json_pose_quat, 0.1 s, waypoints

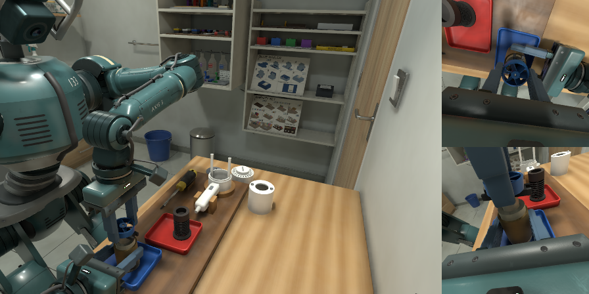R 367 -93 67, -2 98 -21, 100 2 0, 45. L 368 -94 131, -1 -1 -100, 0 -100 1, 44. Base. Camera 691 -402 508, -33 84 -43, 93 37 3
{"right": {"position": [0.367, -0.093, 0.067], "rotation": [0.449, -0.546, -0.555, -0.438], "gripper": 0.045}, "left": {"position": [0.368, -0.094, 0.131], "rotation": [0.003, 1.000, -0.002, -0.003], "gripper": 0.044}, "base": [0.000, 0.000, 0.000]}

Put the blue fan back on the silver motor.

{"right": {"position": [0.368, -0.093, 0.066], "rotation": [0.446, -0.549, -0.556, -0.437], "gripper": 0.033}, "left": {"position": [0.368, -0.094, 0.136], "rotation": [-0.001, 1.000, -0.002, 0.000], "gripper": 0.032}}
